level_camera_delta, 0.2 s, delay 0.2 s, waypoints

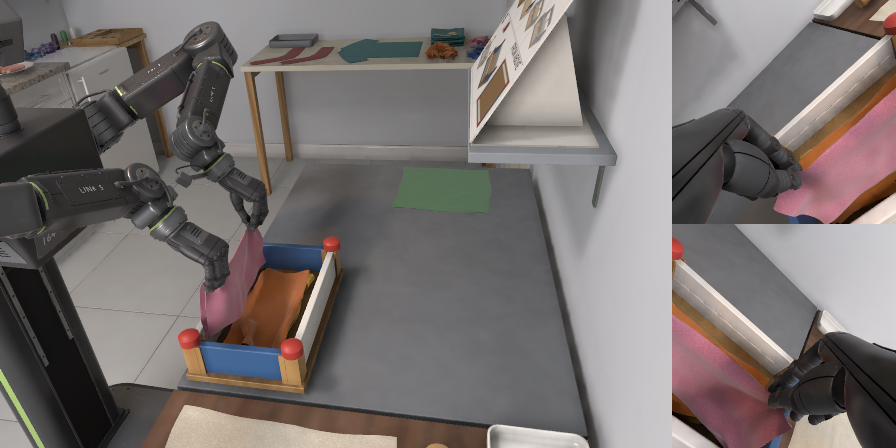R -245 543 729, 0 100 0, 98 0 -21, 0, tips 13 38 105, 18 46 107, 2 40 105, -11 38 103, -23 40 91. L -206 542 905, -1 100 1, -98 -1 21, 0, tips 13 -34 105, 19 -42 106, 3 -41 106, -10 -38 103, -24 -40 91. Base. Camera 713, -4 52 85, 100 7 0

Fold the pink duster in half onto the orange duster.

R500501500500501500500t504529483i498477490m502493495r500501500l500500500 L501501501499500499500t504468483i496519491m501511494r500500500l500500500 B500500500
